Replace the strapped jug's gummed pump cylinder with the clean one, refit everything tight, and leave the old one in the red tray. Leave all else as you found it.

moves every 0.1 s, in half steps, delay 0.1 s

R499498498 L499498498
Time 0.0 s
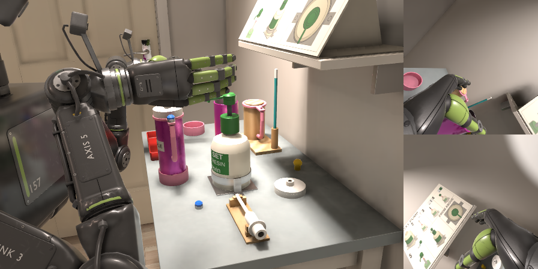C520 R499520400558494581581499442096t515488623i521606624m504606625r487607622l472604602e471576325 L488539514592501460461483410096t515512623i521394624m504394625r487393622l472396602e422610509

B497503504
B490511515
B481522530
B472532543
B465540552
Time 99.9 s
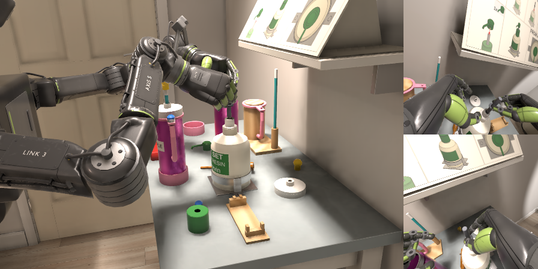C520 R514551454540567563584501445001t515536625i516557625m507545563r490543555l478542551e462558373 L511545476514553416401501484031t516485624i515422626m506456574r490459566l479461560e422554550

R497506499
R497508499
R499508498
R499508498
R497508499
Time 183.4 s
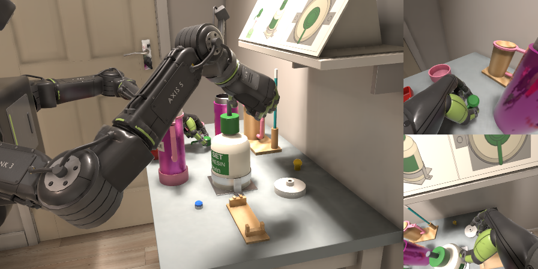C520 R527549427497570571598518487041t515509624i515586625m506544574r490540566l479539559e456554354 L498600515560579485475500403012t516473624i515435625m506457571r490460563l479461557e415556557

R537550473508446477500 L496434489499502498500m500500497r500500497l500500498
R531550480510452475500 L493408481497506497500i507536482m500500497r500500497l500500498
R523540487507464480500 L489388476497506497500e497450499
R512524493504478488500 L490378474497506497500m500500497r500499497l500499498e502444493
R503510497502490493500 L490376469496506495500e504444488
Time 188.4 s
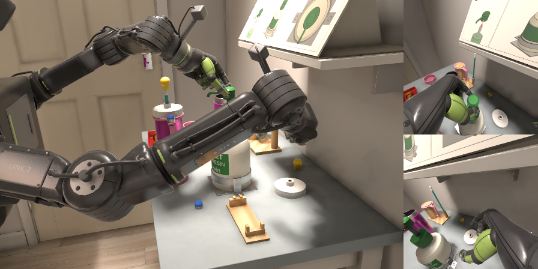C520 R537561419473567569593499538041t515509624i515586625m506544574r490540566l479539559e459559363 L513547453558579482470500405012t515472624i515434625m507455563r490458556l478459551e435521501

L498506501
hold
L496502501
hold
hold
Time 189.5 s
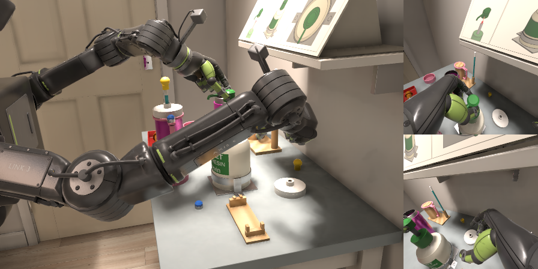C520 R537561419473567569593499538041t515509624i515586625m506544574r490540566l479539559e460559363 L513549453559579482470500405012t516472624i515434625m507455563r490458556l478459551e436522501

R498498501 L498528501t501464484r500499500
L500530500
L500526500
Lt502464484i507535483
hold
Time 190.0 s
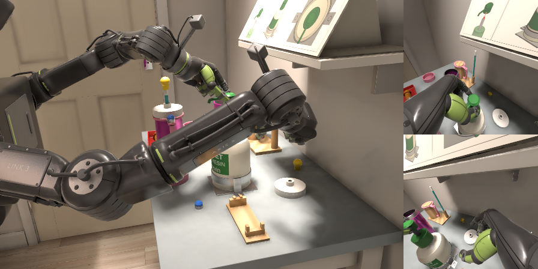C520 R536561419473567569593499538041t515509624i515586625m506544574r490540566l479539559e460559363 L512551454560578482470500404012t518472624i515435625m507455563r490457556l478459551e436523502

hold
hold
hold
hold
hold
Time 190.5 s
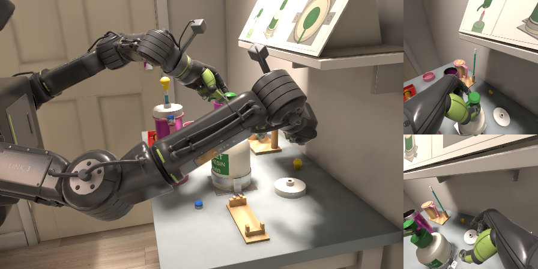C520 R537561419473567569593499538041t515509624i515586625m506544574r490540566l479539559e460559363 L512553453559579482470500405010t520471623i515436624m507455563r490457556l478459551e437524502

hold
hold
hold
hold
hold
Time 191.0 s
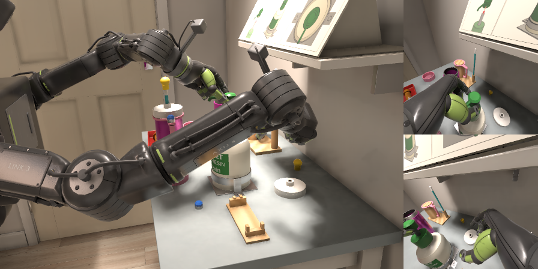C520 R537561419473567569593499538041t515509624i515586625m506544574r490540566l479539559e459559363 L512554453559579482470500405010t520471623i515436624m507455563r490457556l478459551e437524502

hold
hold
hold
hold
Lt498465484
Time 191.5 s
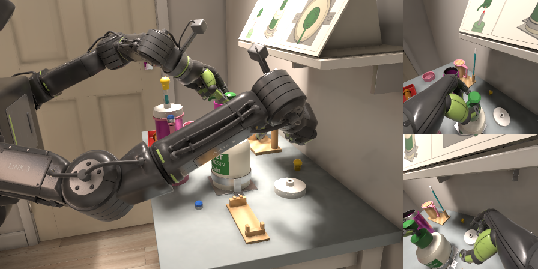C520 R537561419473567569593499538041t515509624i515586625m506544574r490540566l479539559e460559363 L512554453559579482470500405010t521471623i515436624m507455563r490457556l478459551e437524502

hold
hold
hold
hold
hold
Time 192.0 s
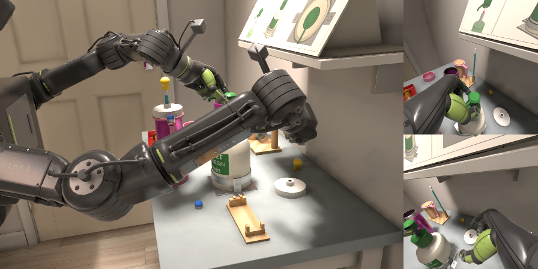C520 R537561419473567569593499538041t515509624i515586625m506544574r490540566l479539559e459559363 L512554453559579482470500405010t520471623i515436624m507455563r490457556l478459551e437524502

hold
hold
L498502501e504494499
L498496501
L499492503t500467485i507534483
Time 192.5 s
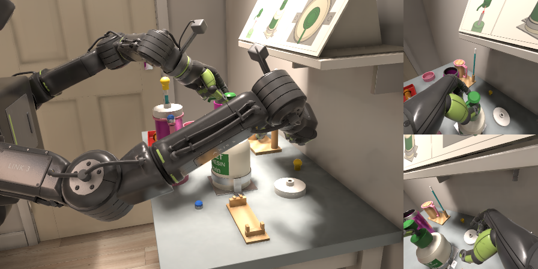C520 R537561419473567569593499538041t515509624i515586625m506544574r490540566l479539559e459558362 L512553453558579482470500405008t518469623i515437624m507456563r490457556l478459551e437523502

L499490503
L496488501
L496492501
L496492501
hold
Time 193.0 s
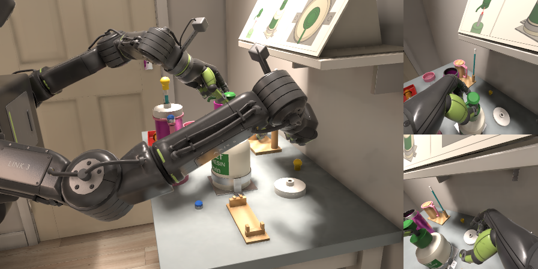C520 R537561419472567569593500538041t515509624i515586625m506544574r490540566l479539559e459558362 L513553453558580482470500405009t515470623i515436624m507456563r490457556l478459551e437523502

L496498501t505467485m500499500
hold
hold
hold
hold
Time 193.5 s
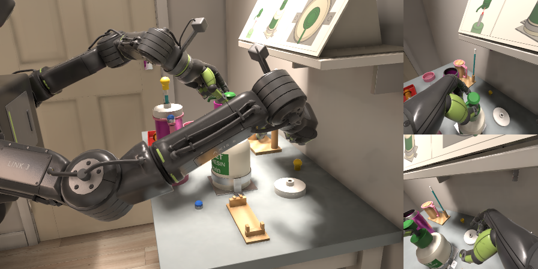C520 R537561419473567569593499538041t515509624i515586625m506544574r490540566l479539559e459558362 L513553453558579482470500405010t516470623i515436625m507455563r490457556l478459551e437523502

hold
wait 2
Lt505467486i507533484
L496494501500498500500t502483495i503517495
L496492501t499500500i500500501
Lt499502500i500498500
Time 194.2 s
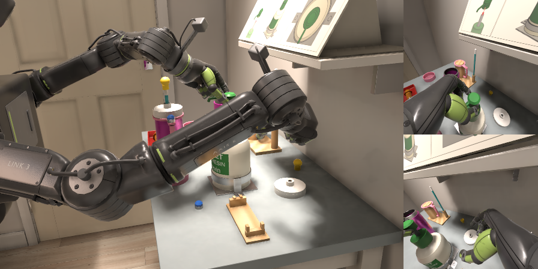C520 R537561419472567569593500538041t515509624i515586625m506544574r490540566l479539559e459558362 L513553453558580482471500404013t517472624i515434625m507455563r490457556l478459551e437523502

L498494501500502500500t500504499i500496499
L496496501500500500500t500512499i500489499m500501503r500502502l500501501
Lt500519500i501479500m500502507r500503504l500501503
L494494502500498500500t499515501i500486501m500502507r500502507l501503504
L491486504t499508501m500501507l501501505
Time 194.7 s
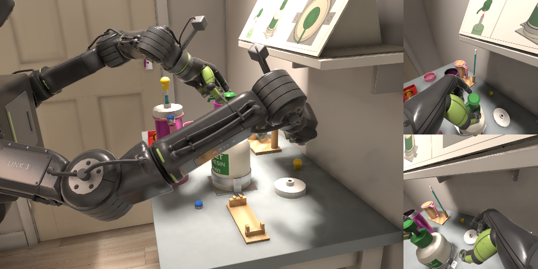C520 R537561419473567569593499538041t515509624i515586625m506544574r490540566l479539559e459558362 L512552453558579483471500404035t516487624i515418625m507456567r490459559l478460553e437523502

L481472507t499501500m500500505r500500503
L472460511r500500502l500500502
L469452510r500500502l500500502
L469450510r500500502
L462438513r500500502l500500502e479462512
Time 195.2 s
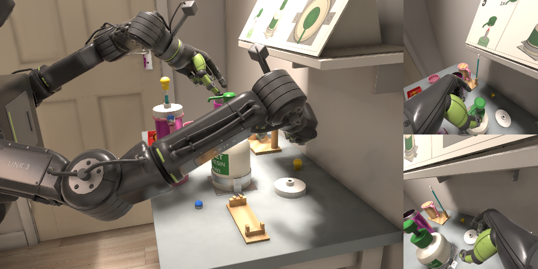C520 R537561419472567569593499538041t515509624i515586625m506544574r490540566l479539559e459558362 L507543455558579483472500404039t515491624i515415626m507457574r490460565l479461558e435519504

L453420516500502500500e465440516
L446408516e452426514
L448412516498502501500e445424508
L462434513e455444505
L479464508e474470499
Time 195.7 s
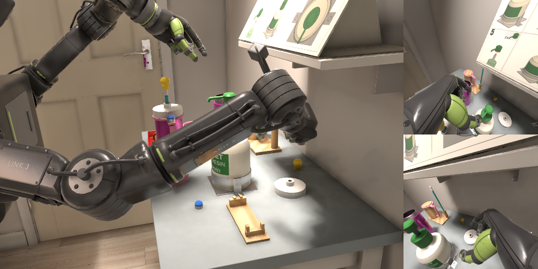C520 R537561419473567569593499538041t515509624i515586625m506544574r490540566l479539559e459558362 L495523459558579482470500405039t515491624i515415626m507457574r490460566l478461559e424503508

L493486505e490488497
hold
hold
hold
hold
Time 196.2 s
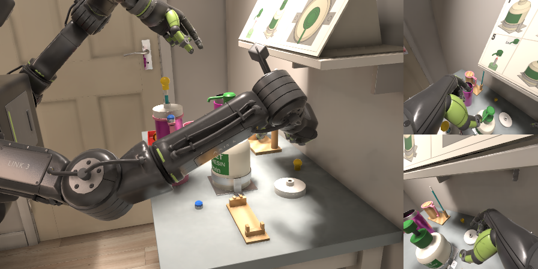C520 R537561419472567569593500538041t515509624i515586625m506544574r490540566l479539559e459558362 L494520459558580482470500405039t515491624i515415626m507457574r490460566l478461559e421498508

hold
hold
hold
hold
hold
